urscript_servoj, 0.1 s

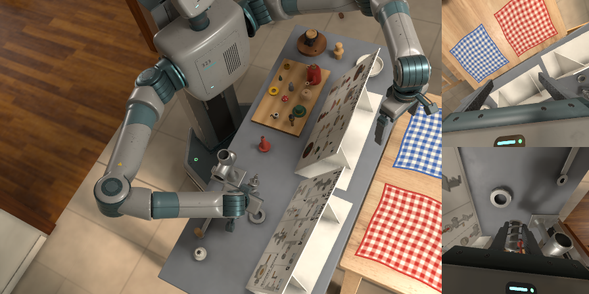R joints 107 51 -117 108 -53 69 -65, 494 -216 863, -31 38 -87, -91 -37 17, 36. L joints 117 23 -104 63 113 -98 39, 718 194 1085, 0 0 -100, 0 -100 0, 128. Torso joints 592. Base. Camera 1057 -450 2275, -47 17 -86, 62 76 -19
servoj([1.8725, 0.8950, -2.0404, 1.8922, -0.9318, 1.2108, -1.1427]) # right
rq_move(183) # right
servoj([2.0427, 0.4054, -1.8178, 1.1079, 1.9780, -1.7168, 0.6789]) # left
rq_move(0) # left
set_torso([0.592])
set_base([0.000, 0.000, 0.0000])

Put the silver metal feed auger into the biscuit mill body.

servoj([1.9701, 0.9036, -2.0970, 1.9105, -1.0284, 1.3845, -1.1221]) # right
rq_move(204) # right
servoj([2.0412, 0.4070, -1.8183, 1.1124, 1.9771, -1.7139, 0.6811]) # left
set_torso([0.594])
